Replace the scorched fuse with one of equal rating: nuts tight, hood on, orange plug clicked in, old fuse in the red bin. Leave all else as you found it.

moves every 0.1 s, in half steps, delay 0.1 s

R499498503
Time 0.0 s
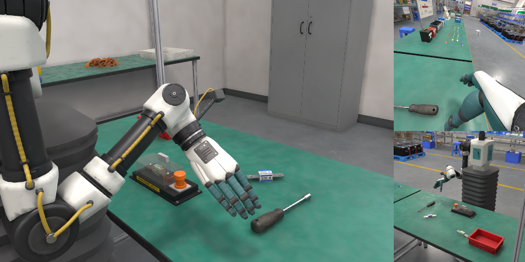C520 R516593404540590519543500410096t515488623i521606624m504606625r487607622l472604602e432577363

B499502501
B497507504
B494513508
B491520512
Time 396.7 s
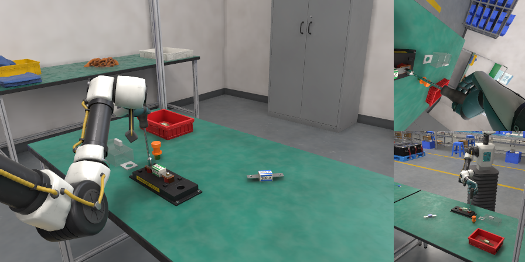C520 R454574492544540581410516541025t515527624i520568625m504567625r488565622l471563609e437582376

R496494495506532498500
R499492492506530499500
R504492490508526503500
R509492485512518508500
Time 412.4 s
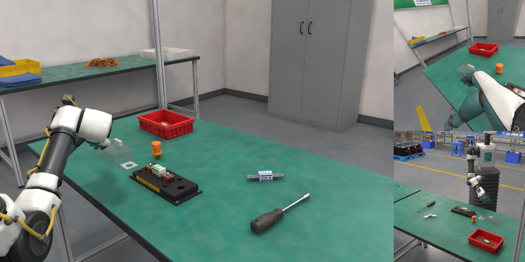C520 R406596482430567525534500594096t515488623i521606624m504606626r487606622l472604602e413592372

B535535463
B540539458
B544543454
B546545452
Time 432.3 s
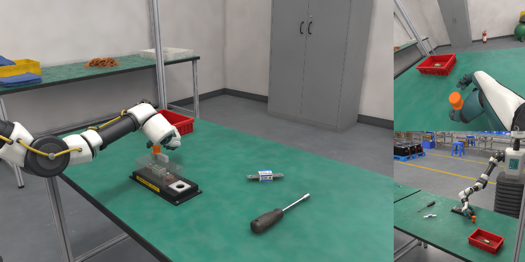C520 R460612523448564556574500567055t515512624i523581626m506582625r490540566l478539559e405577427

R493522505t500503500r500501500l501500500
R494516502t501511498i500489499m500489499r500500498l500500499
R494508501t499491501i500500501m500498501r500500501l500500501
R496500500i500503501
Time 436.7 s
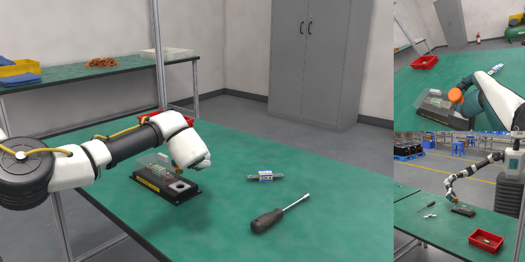C520 R483602462448564557574500567019t514529624i524560625m505566625r490543556l478542551e422561374

R496528500
R498512501
hold
R497496499
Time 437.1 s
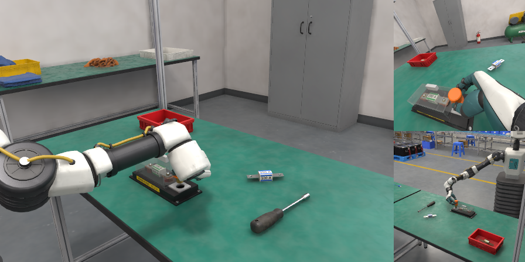C520 R483607462448564557574500567019t514529624i524560625m505566625r490543556l478542551e421565378

hold
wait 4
R496502502497500497500
R498508501495500493500
R496510502496500495500
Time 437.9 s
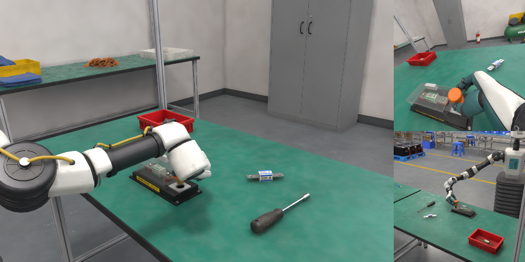C520 R483608462449566556574500567019t514529624i524560625m505566625r490543556l478542551e421565378

R496510502497500497500
R496510502
R497510499
R497510499
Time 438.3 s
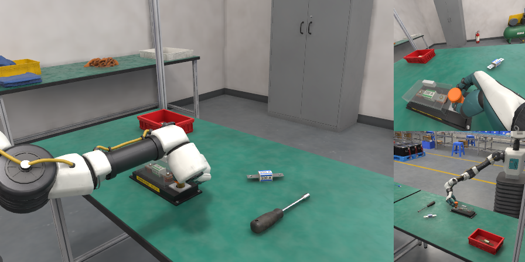C520 R483612462451568554574500567019t514529624i524560625m505566625r490543556l478542551e420566379

R498508501
R496504502
hold
hold
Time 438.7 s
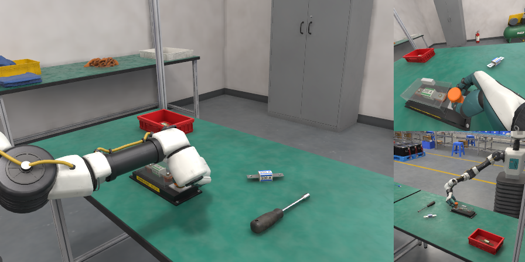C520 R483613462451568554574500567019t516529624i524560625m505566624r490543556l478542551e420567380

R498504501
R498510501
R496514502
R496512502
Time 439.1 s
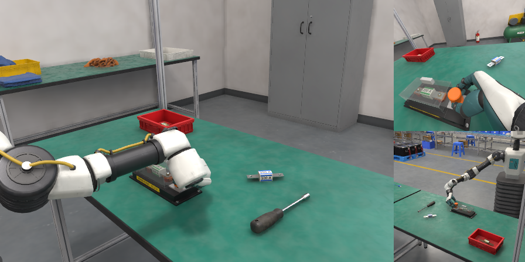C520 R483615462451568554574500567019t516529624i524560625m505566624r490543556l478542551e419567381

R496514502t501534485m500487495
R496516502
R496520502
R496522502
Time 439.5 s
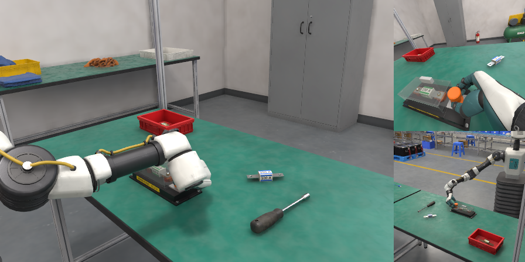C520 R483616462451568555574499567019t518529624i524561625m506566624r490543556l478542551e419568382

R496518502
Rt502533486m500486495
hold
hold
R494510502
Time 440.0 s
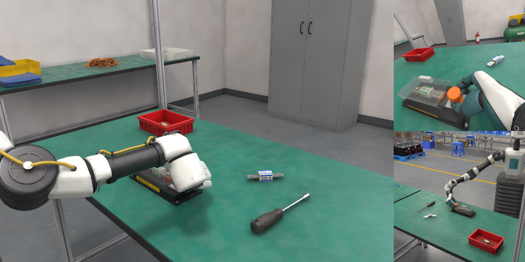C520 R483617462451568555574499567019t518529624i524560625m507565624r490543556l478542551e419568383

R494502502
R494496502
R494490502
R494490502
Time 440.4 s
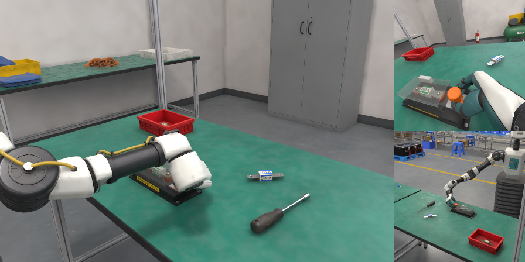C520 R483616462451568554574500567019t518529624i524561625m507565624r490543556l478542551e419568382

hold
hold
R496498502
R494506502t502526491i498487496m499489496
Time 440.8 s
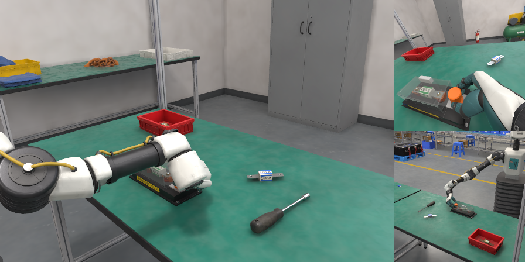C520 R483616462451568554574500567019t517529624i523561625m507565624r490543556l478542551e419568381

R494508501t500509498i499496499m500496499
Rt500499500i500501500m500501500
Rt499497500i500503500m500503500
Rt499495499i500504499m500505500
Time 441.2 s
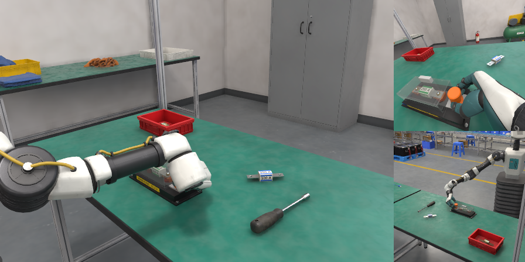C520 R483616462451568555574499567022t518527624i524562626m507566624r490543556l478542551e419568382

Rt498484499i500518499m500519501r500500503l500498503
R496504500t498486500i500517500m499522502r500499504l500499503
Rt499491500i500512500m499522501r500498507l501498505
Rt499499500m499504500r500499504l500499502
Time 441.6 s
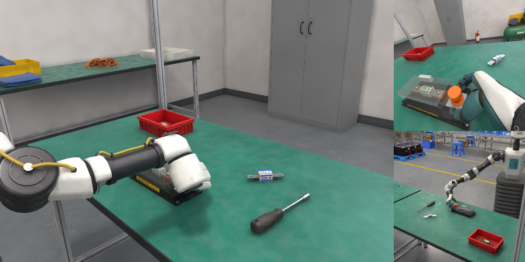C520 R483617462451568555574500567053t516513624i524579625m507584625r490542559l478541553e419568382

Rm499499501r500501503l500500502
Rm499496501r500500502l500500502
Rm499495501r500500502
Rm499494501
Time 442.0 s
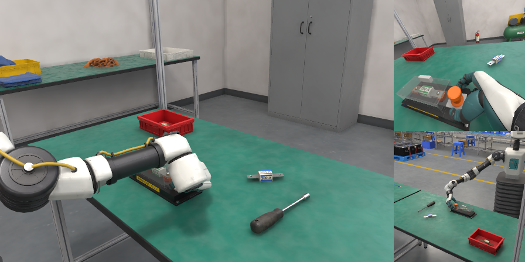C520 R483617462451568555574499567055t515513624i524581625m507587625r490541564l478540557e419568382

Rr500500502l500500502
Rm498495500r500499501
R495498498t500493500i500507500m498502500r500499501
R498484496t500491500i500509500m498506500l501499501
R503466492i500507500m499508500
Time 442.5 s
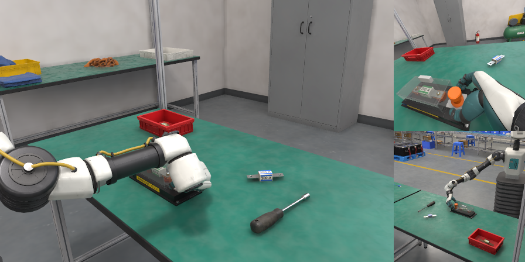C520 R483617462451568555574499567056t515512624i524582625m506584626r490541566l478540559e419568382

R505448491m500504499
R508440488t500496500i500504500m501504499
R512432482t500486500i500515500m501514500
R518428475t500485499i500515499m501516500
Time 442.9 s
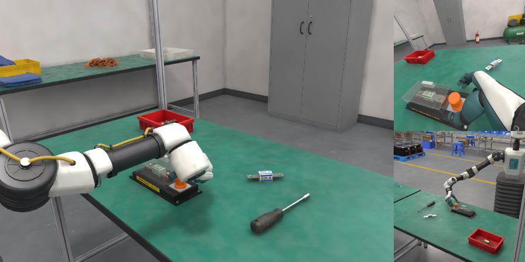C520 R485608460451568554574500567071t515504624i524590625m505591625r490540566l479539560e421564378

R527422467t500488499
R532418463i500502499
R531424465i500504499
R524434470
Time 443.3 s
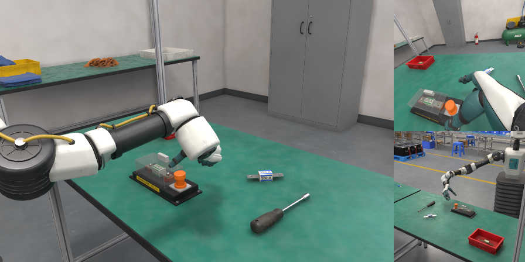C520 R491592453451568554574500567096t515489623i524601626m506606625r490540566l479539560e425554372

R515454478
R507470486
hold
R497492499
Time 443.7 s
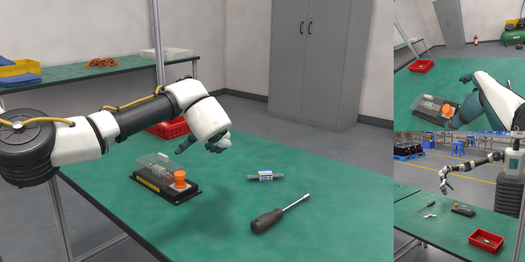C520 R495582448451568554574500567096t515488623i524605625m506606625r490540566l479539560e428548371

hold
hold
hold
hold
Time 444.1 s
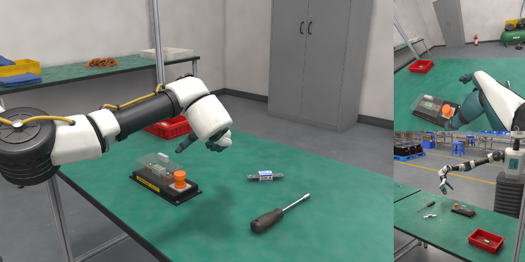C520 R495581448451568554574500567096t515488623i524605625m506606625r490540566l479539560e428548371

hold
hold
hold
hold
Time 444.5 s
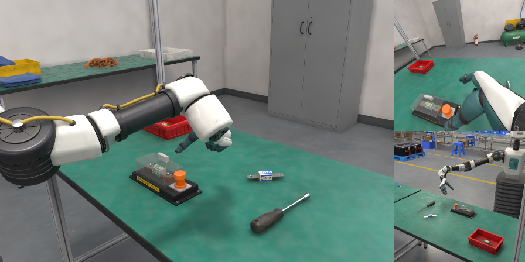C520 R495581448451568554574500567096t515488623i524605625m506606625r490540566l479539560e428548371

hold
hold
hold
hold
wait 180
done
